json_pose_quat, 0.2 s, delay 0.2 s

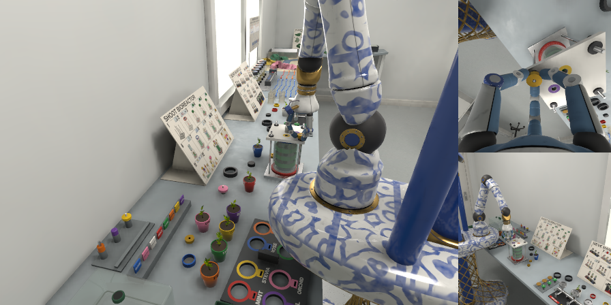R 230 -267 197, 1 -1 -100, 64 -76 1, 21, tips 0 -19 146, 16 9 146, -16 10 146. Base. Camera 60 607 602, 40 -78 -48, -89 -45 -2
{"arm": {"position": [0.230, -0.267, 0.197], "rotation": [0.005, 0.939, 0.343, 0.002], "gripper": 0.021, "thumb": [0.000, -0.019, 0.146], "index": [0.016, 0.009, 0.146], "middle": [-0.016, 0.010, 0.146]}, "base": [0.000, 0.000, 0.000]}

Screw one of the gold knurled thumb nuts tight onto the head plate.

{"arm": {"position": [0.230, -0.267, 0.198], "rotation": [0.004, 0.993, -0.119, 0.003], "gripper": 0.007, "thumb": [0.000, -0.008, 0.141], "index": [0.004, 0.001, 0.139], "middle": [-0.003, 0.001, 0.139]}}
